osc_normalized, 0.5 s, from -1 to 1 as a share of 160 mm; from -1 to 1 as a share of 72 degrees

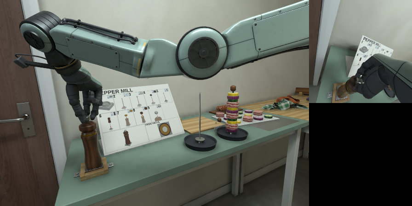R 810 136 202, 0 0 -100, 22 -98 0, 13, tips 18 38 148, 32 70 150, 8 70 149, -14 51 67. Base. Camera 404 488 325, 40 -90 -19, -92 -39 -6

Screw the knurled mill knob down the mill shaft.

[0.001, -0.004, 0.019, -0.001, 0.000, -0.004, 1.00, 0.007, -0.006, 0.004, 0.000, -0.006, -0.007, 0.000, 0.000, 0.000, 0.000, 0.000, 0.000, 0.000, 0.000, 0.000]
